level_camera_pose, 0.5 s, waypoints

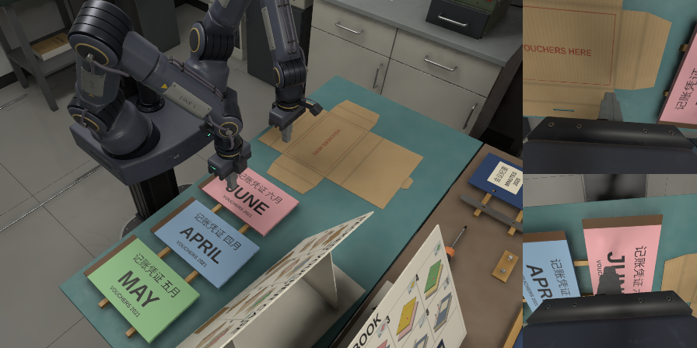R -79 840 734, 0 100 0, 64 0 77, 0. L 72 839 913, 0 100 0, -64 0 -77, 0. Base. Camera 902, 0 74 67, 100 0 0
R480710433500600500564500577000 L518710478500600500436500423000 B500500500

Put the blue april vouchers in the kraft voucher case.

R460709400500600500565500576000 L492709437500600500435500424000
